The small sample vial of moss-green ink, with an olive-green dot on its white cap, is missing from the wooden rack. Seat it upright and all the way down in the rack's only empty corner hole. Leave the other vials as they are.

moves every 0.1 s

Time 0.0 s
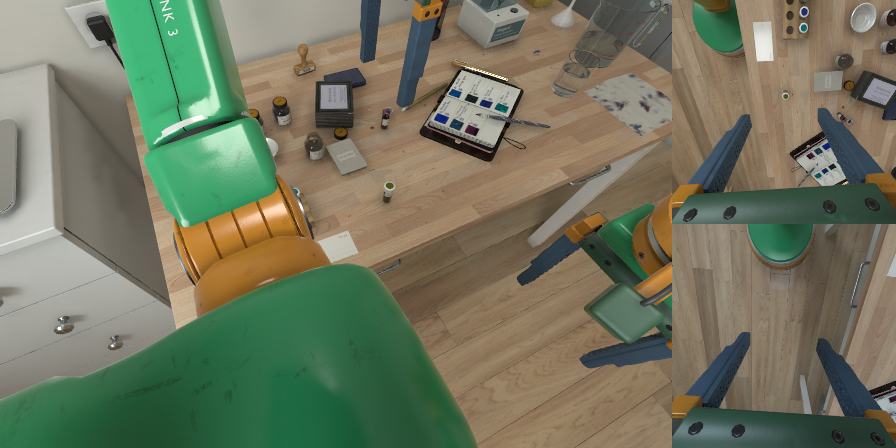C560 R557586275500600501457499590080e567534225 L514565340501600500456501590080e469518319

R499500498 L499500498500500500466
L500502499500496500500
R500500499 L501506500500489500500
R500500499 L502509500500484500500
L503511500501482500500
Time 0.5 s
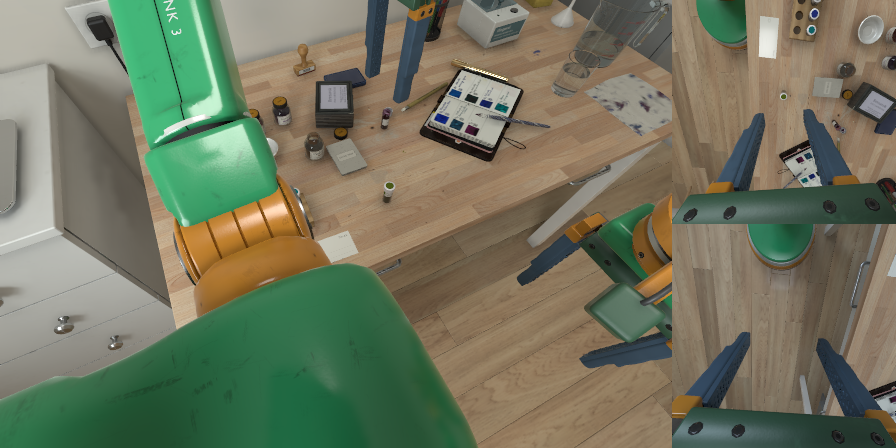C560 R557586275500600500457499590080e567534225 L515568340500600499441501581046e469518320

L502511500501482500500
L502510500500483500500
L503511500500483499500
L503512500501483499500
L502513500500483500500
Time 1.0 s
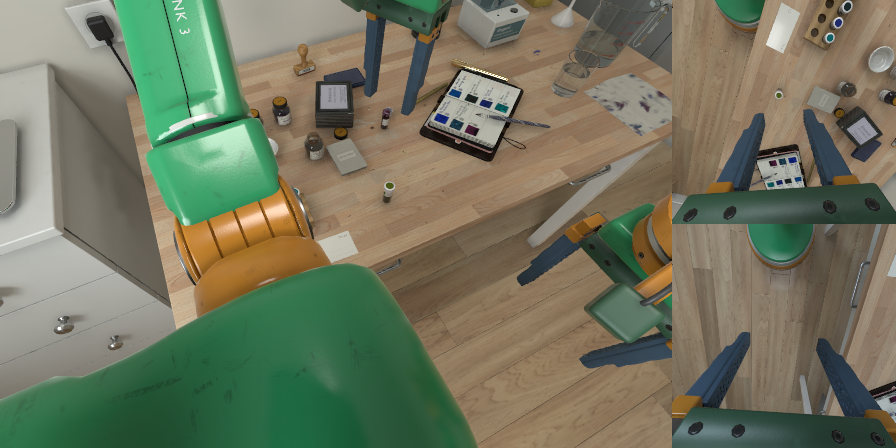C560 R557586275500600500457499590080e567534225 L517575341500600500418500558046e469518320

L503513500500483500500
L503513501500483500500
L503514501501483500500
L503515501501483499500
L504515500500483499500
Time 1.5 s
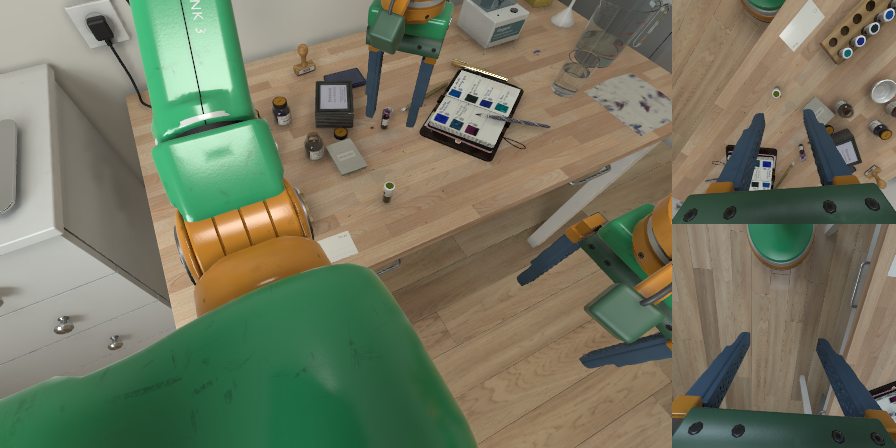C560 R557586275500600501457499590080e567534225 L518582342500600500405500532046e471519321

L504516500500484500500
L504518501501483500500
L504519501501483499500
L504520501501483499500
L504521501500483500500
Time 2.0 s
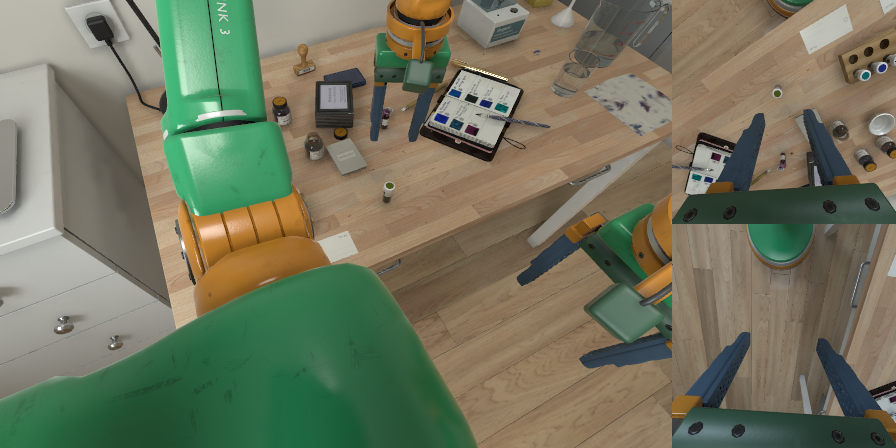C560 R557586275500600501457499590080e567534225 L521594343500600500400500497046e475520323

L505523501500483500500
L506527501501484499500
L506531502501484499500
L504530501501487499500
L503527501501491499500
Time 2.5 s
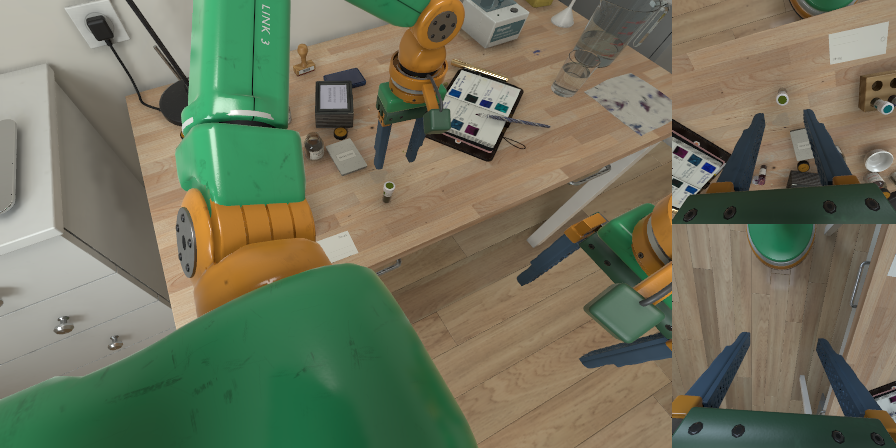C560 R557586275500600501457499590080e567534225 L523608344499600500404499470046e482524326

L502518500
L501507499500499499500
hold
L499499498
hold
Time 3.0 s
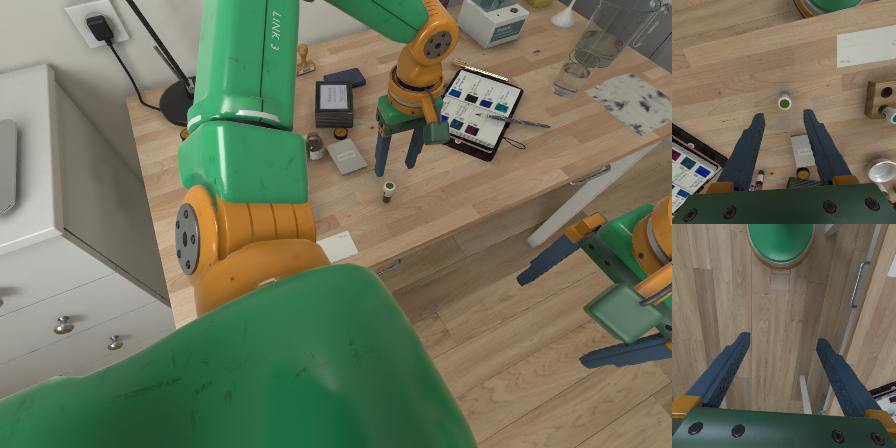C560 R557586275500600501457499590080e567534225 L524613344500600500406500467046e484526327

L499508499
L499520499500499500500e509507503
L498528499e512511504
L499529500500500499500e511513504
L499524499e509513504
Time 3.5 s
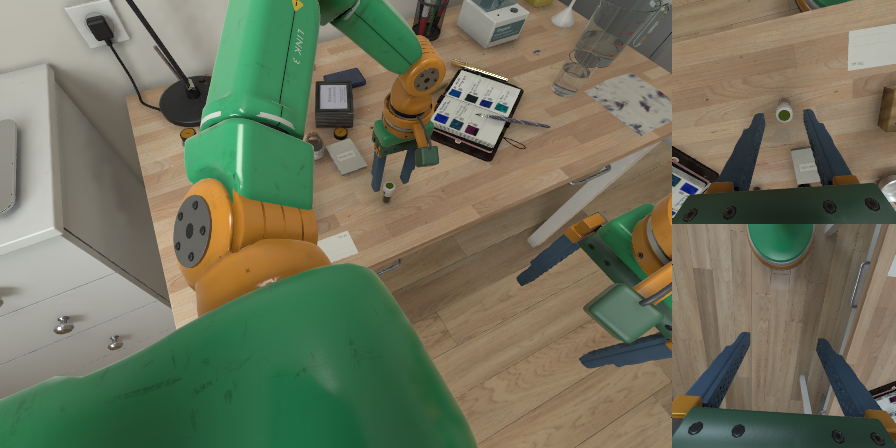C560 R557586275500600500457499590080e567534225 L524625344500600499406500466046e488530328

L499518498
L500511498
hold
hold
hold
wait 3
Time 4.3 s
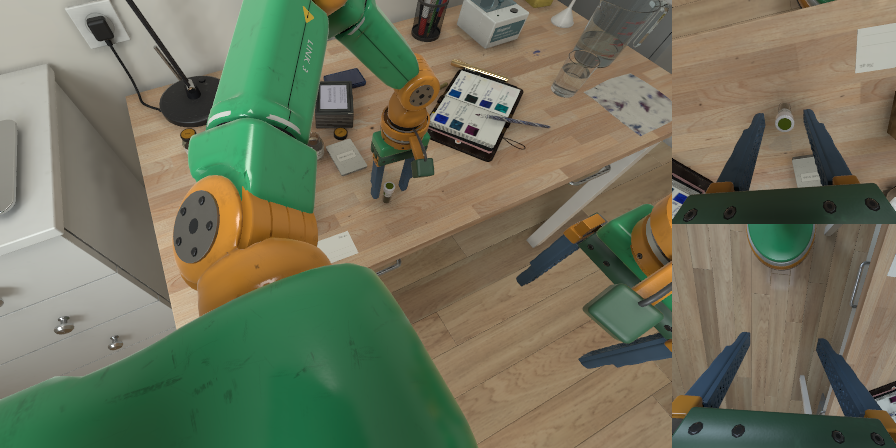C560 R557586275500600500457499590080e567534225 L524629344501600500406501466046e490533329

L498499498
hold
L499499498
hold
hold
L500499498501500500471
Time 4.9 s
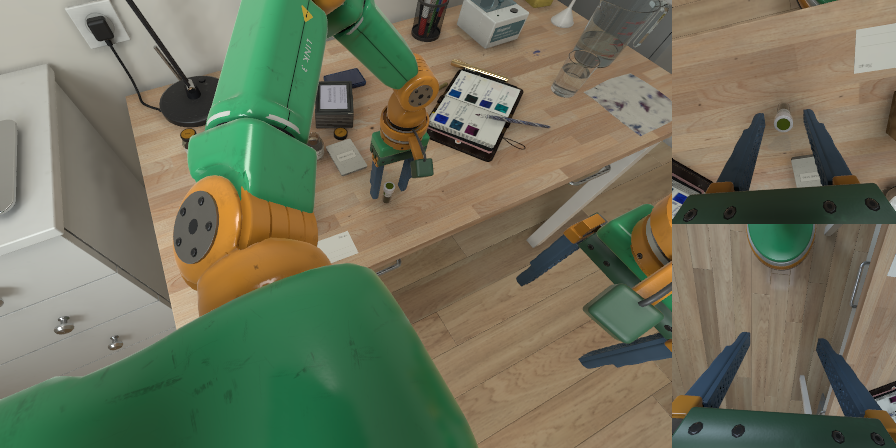C560 R557586275500600500457499590080e567534225 L524629344501600500406501466046e490533329

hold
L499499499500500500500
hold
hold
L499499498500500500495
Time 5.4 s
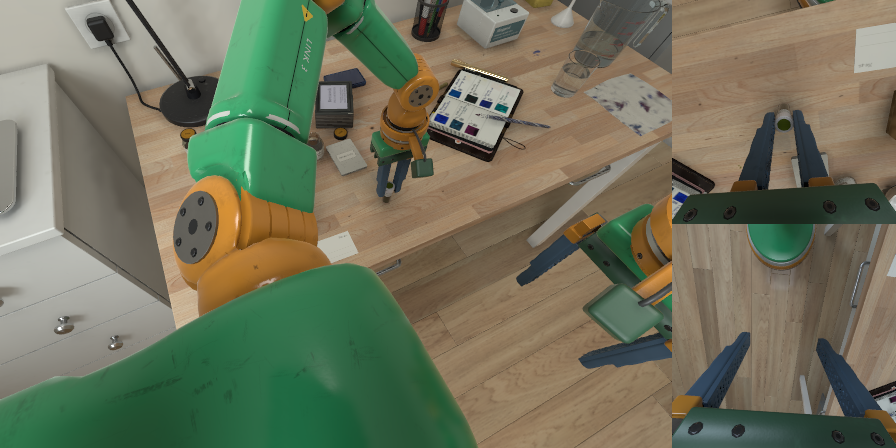C560 R557586275500600500457499590080e567534225 L524629344501600500406501466021e490533329

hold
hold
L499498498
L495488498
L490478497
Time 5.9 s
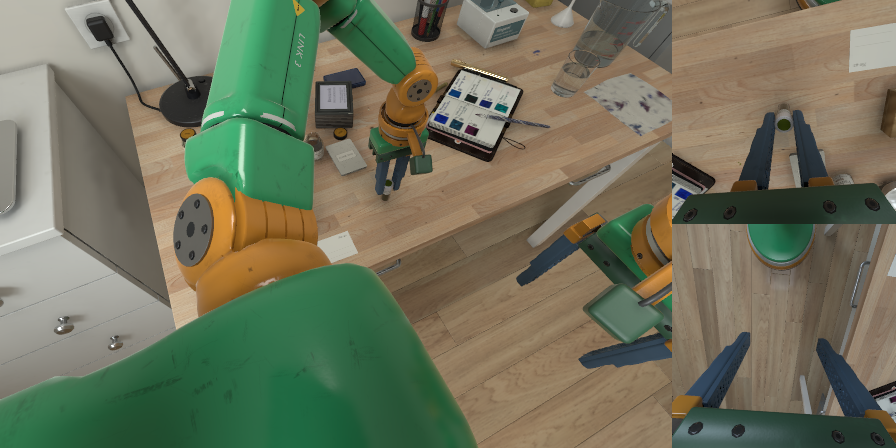C560 R557586275500600500457499590080e567534225 L522626344501600500406501466021e488532329

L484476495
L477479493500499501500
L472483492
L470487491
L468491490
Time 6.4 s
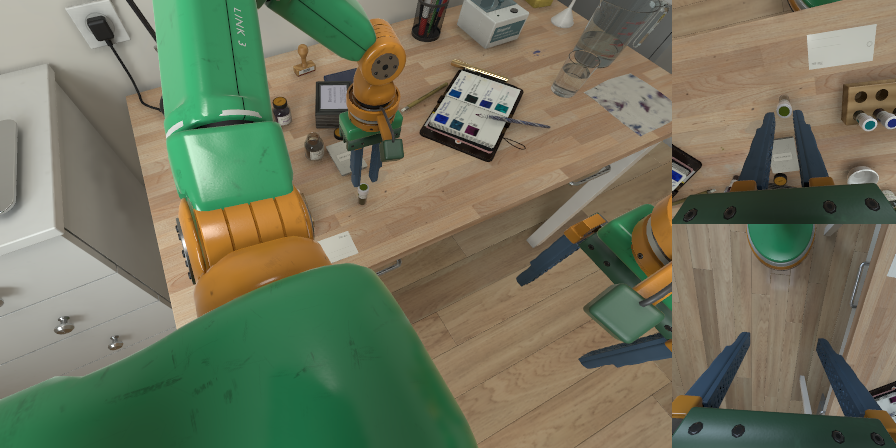C560 R557586275500600500457499590080e568534225 L511617340502600500406502466021e474525325

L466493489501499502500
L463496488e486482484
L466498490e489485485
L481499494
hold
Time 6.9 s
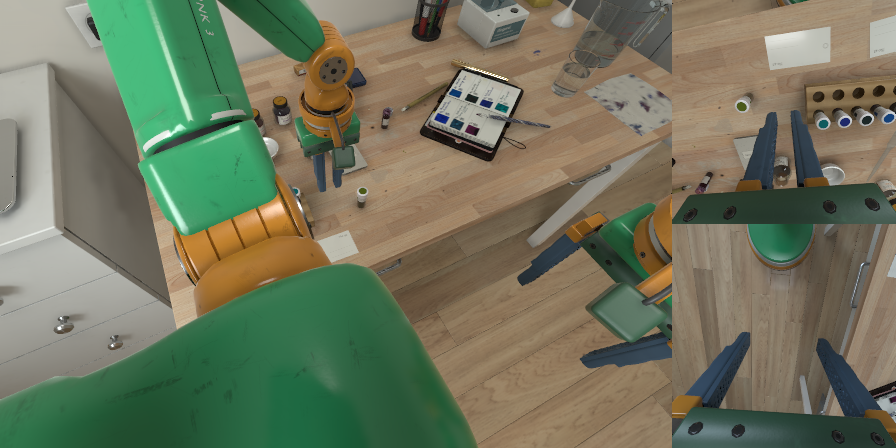C560 R557586275500600500457499590080e568534226 L497615336501600501406501466016e467517318

hold
L502499499500500500530
L510493502
L520487505
L527489507
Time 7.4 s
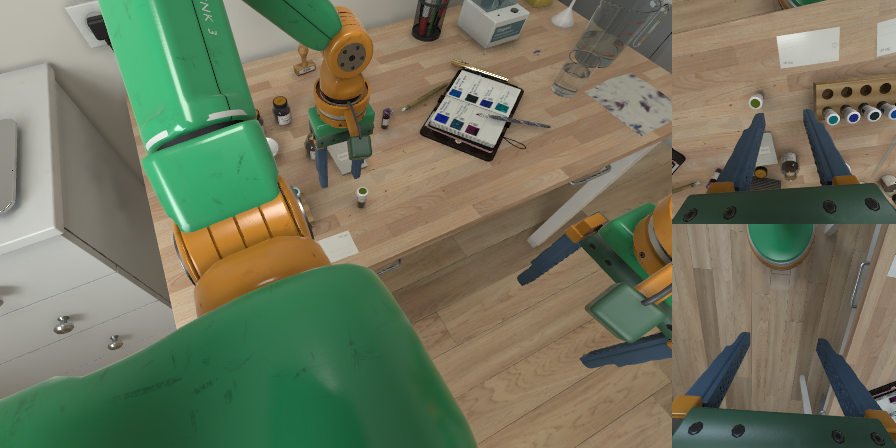C560 R557586275500600501457499590080e568534225 L503612338500600501406500466046e468517319

L529496507499501500500
L523507506
L514514504500500500500
L506511501
hold
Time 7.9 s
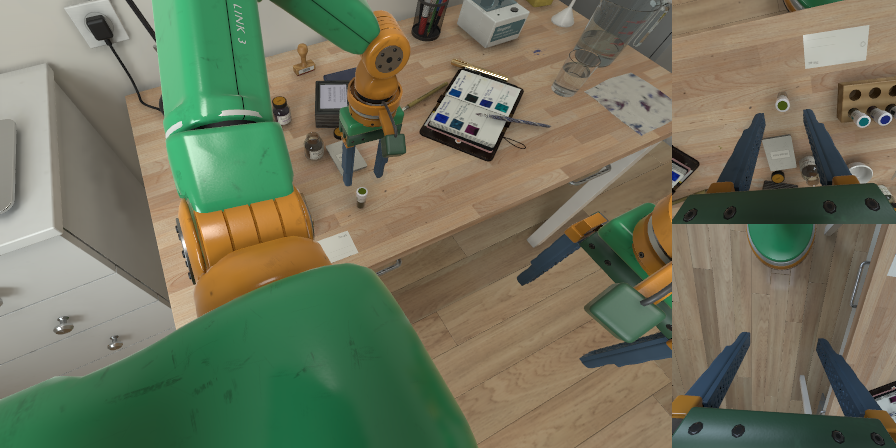C560 R557586275500600500457499590080e567534225 L511615340499600499406499466046e474523324

hold
L499499499
L499501500
L500511500501501499500
L501522500501502499500
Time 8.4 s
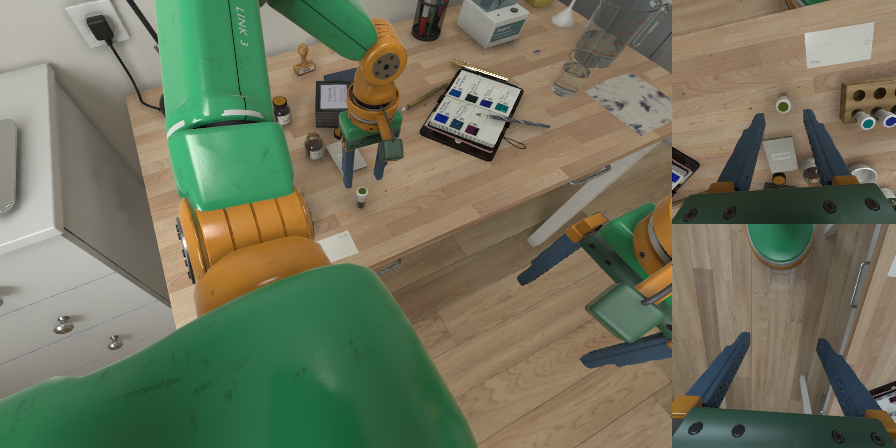C560 R557586275500600501457499590080e567534225 L511619341500600500406501466046e474524325

L500525499500502499500
L500523499
L500518499
L500513499
L499507499
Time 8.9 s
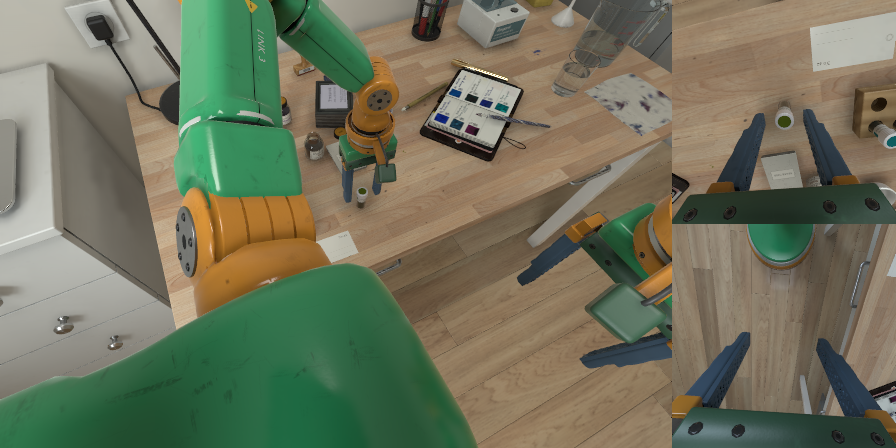C560 R557586275500600501457499590080e567534225 L511629341501600500406501467046e477532328

L499502498
hold
hold
L499499499500500500471
hold
hold
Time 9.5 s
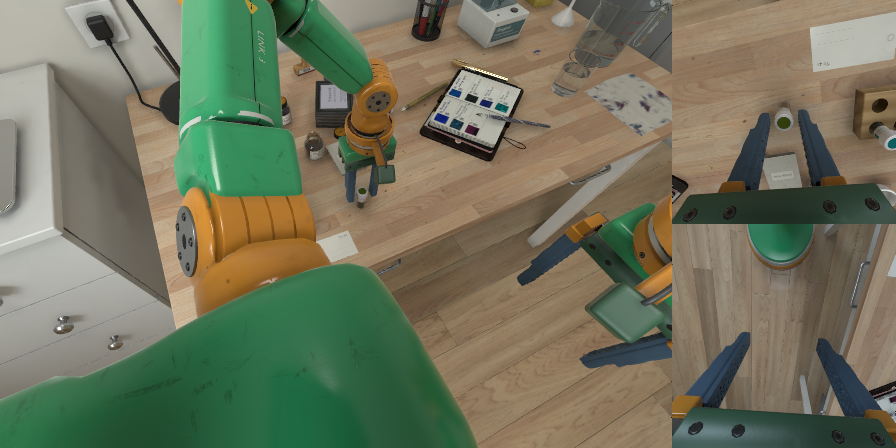C560 R557586275500600500457499590080e567534225 L511629341501600500406501467023e477532329

hold
hold
hold
L498490498501500500495
L495480497e494483493
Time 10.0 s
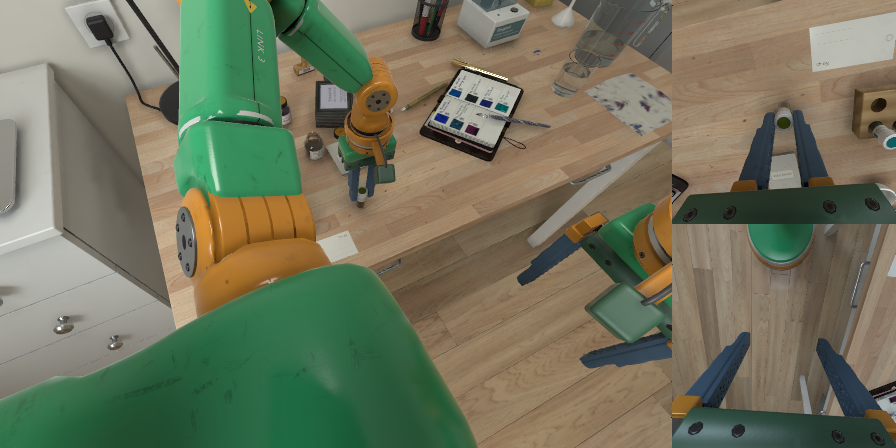C560 R557586275500600500457499590080e567534225 L511628340501600500406501467021e476531328

L489476496e491480490
L483477494e487480488
L476480492500499500500e484480486
L471484490e484480484
L468489489
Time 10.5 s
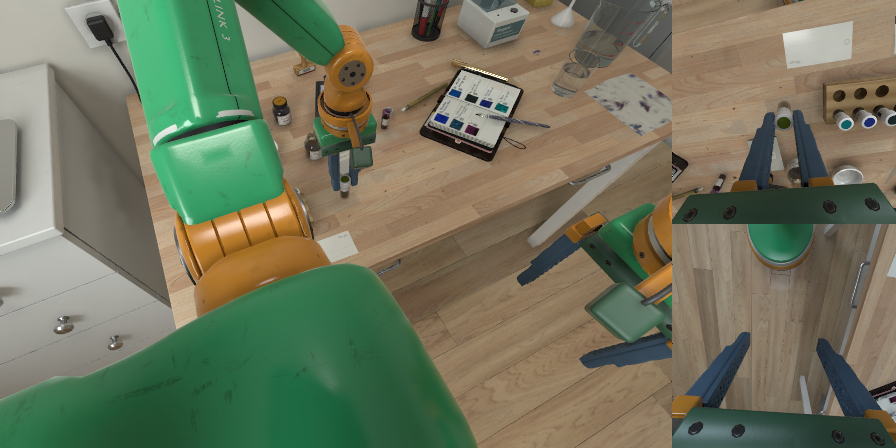C560 R557586275500600500457499590080e567534225 L502617338503600501405503467021e469519320

L465494487499499501500
L464501487
L465506488
L473511491
L482513494
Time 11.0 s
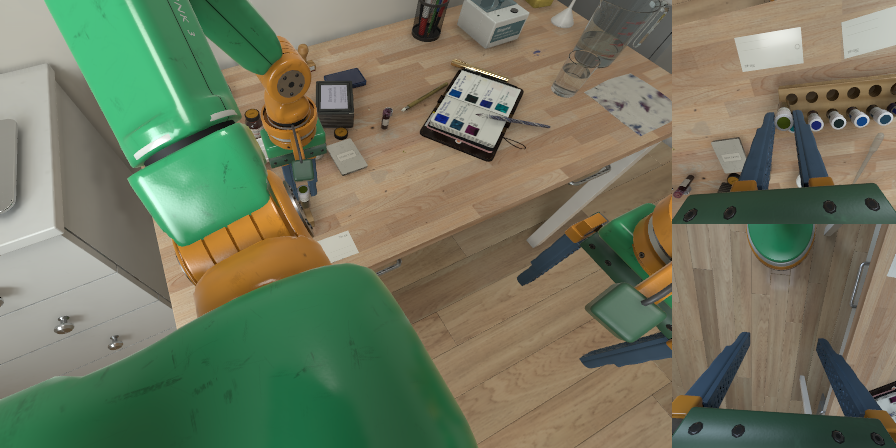C560 R557586275500600500457499590080e568534226 L486618332503600500406503467021e462515314

L491509496
L496503498501500501500
hold
hold
hold
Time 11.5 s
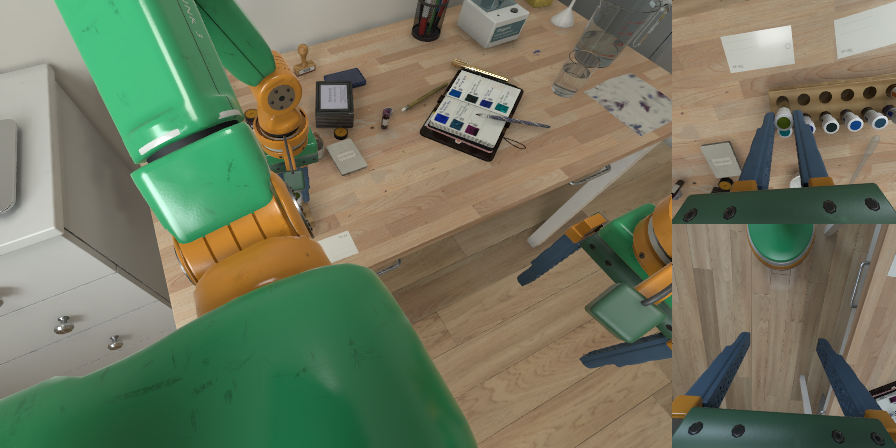C560 R557586275500600501457499590080e568534225 L483620331502600501406502467021e463515314

L500500498
L501502498
L502504499
L502505499
L500505499
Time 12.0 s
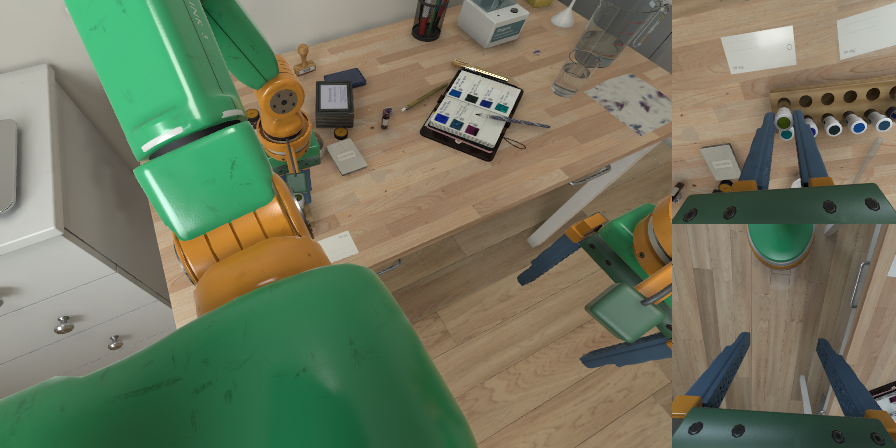C560 R557586275500600500457499590080e568534225 L484622331502600501406502467021e464516316

L500505499
L500505499
L500505499
L499505499
L499505499
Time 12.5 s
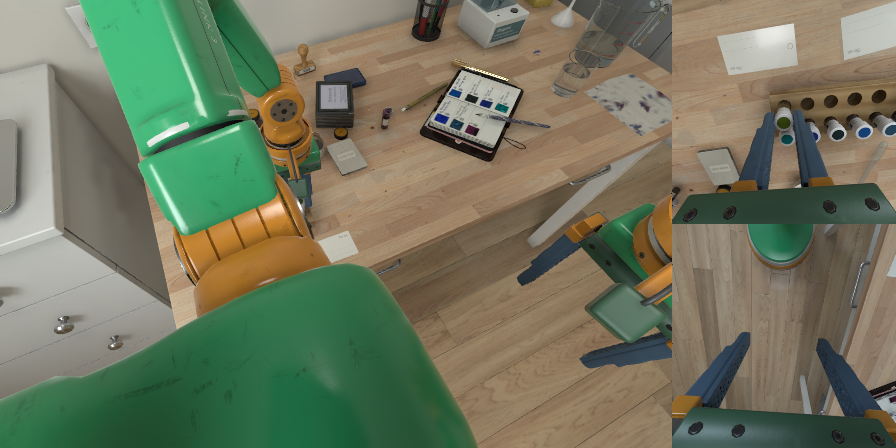C560 R557586275500600501457499590080e568534225 L484625331502600500406502467021e465518318

L499505499
L500505499
L500505499
L500505499
L499505499
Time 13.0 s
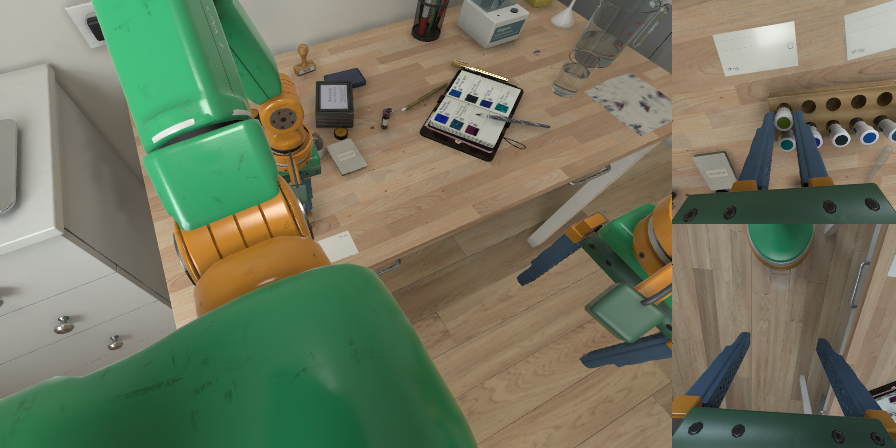C560 R557586275500600501457499590080e568534225 L484628331502600500406502467021e465520320

L499504498
L500500499
L500500499
hold
hold
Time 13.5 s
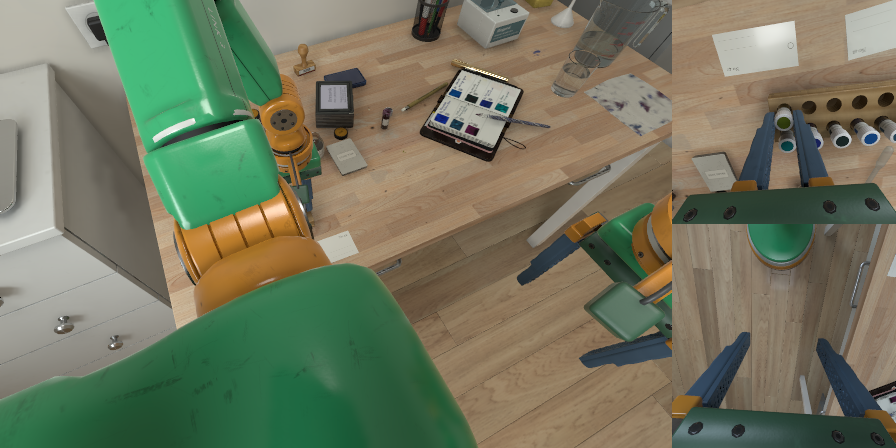C560 R557586275500600500457499590080e568534226 L484628331502600500406502467021e466520320

hold
hold
L499500498500500500513
hold
hold
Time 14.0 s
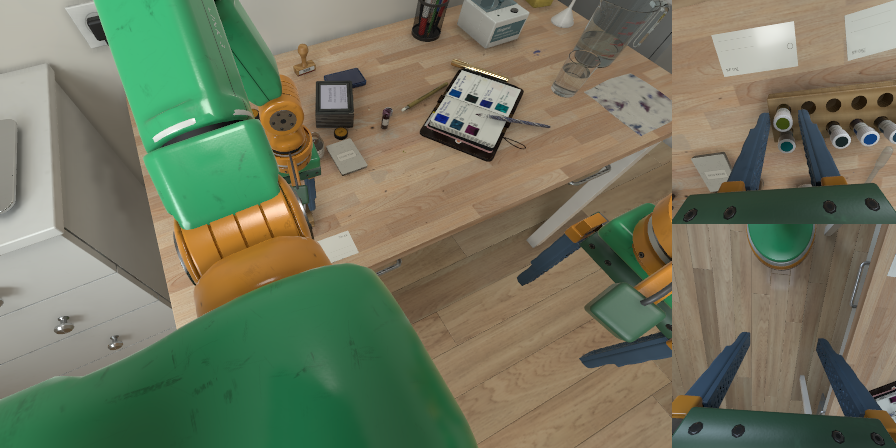C560 R557586275500600500457499590080e568534225 L484628331502600500406502466034e466520320

hold
hold
hold
L500489499
L500477499
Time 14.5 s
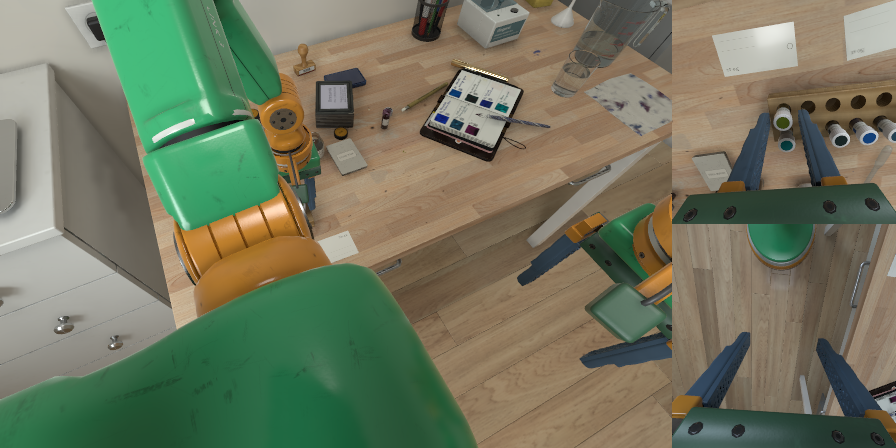C560 R557586275500600500457499590080e568534225 L484628331502600500406502467034e465519319

L500467498
L500462496
L500463495
L500470496499500499500e481495479
L500483497e485501488
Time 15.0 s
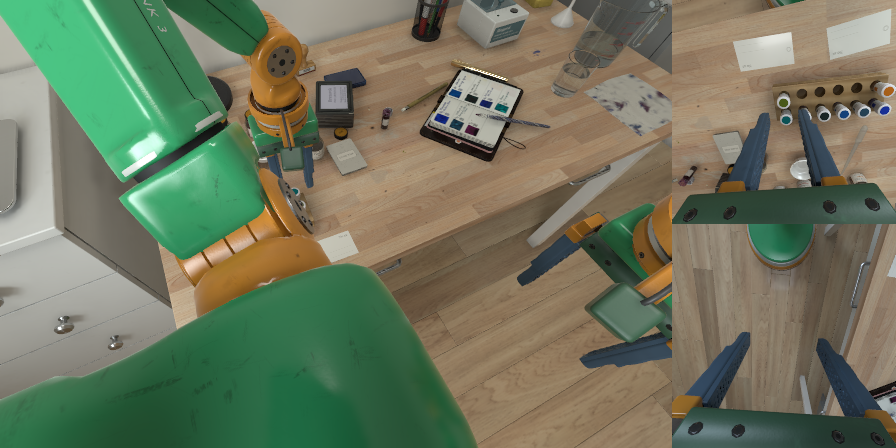C560 R557586275500600500457499590080e568534226 L484610331501600501406502467034e457510306

hold
hold
hold
hold
hold
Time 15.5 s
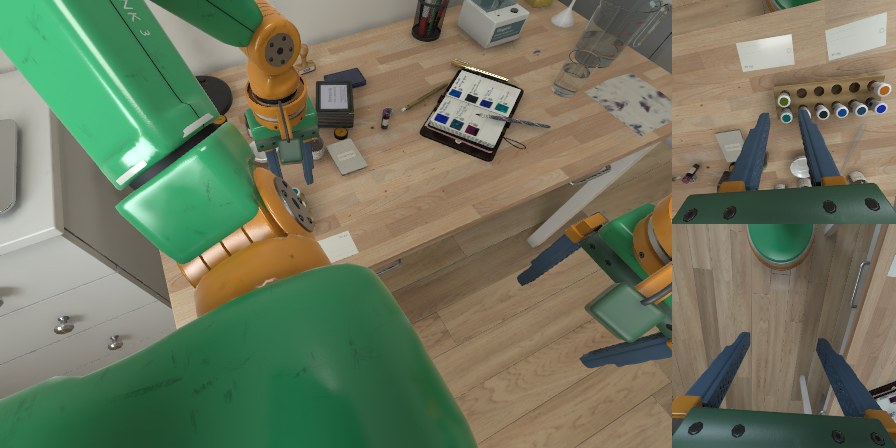C560 R557586275500600500457499590080e568534225 L484607331502600500406502467034e456511304

hold
hold
hold
hold
hold
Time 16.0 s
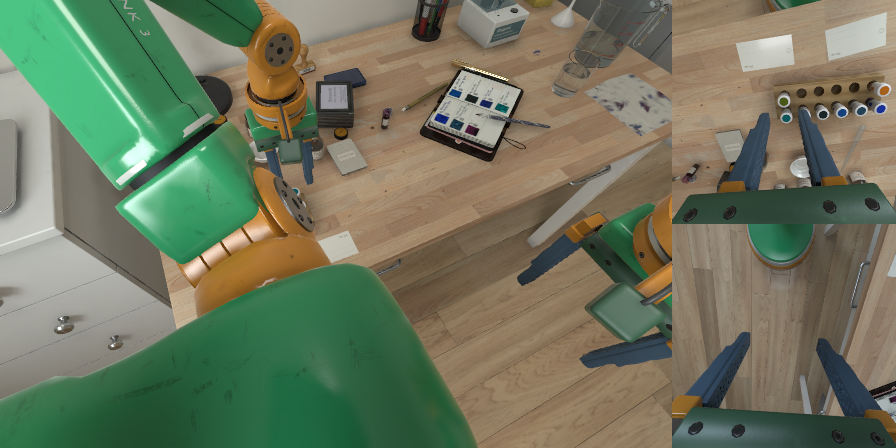C560 R557586275500600500457499590080e568534225 L484607331502600500406502467034e456511304

done
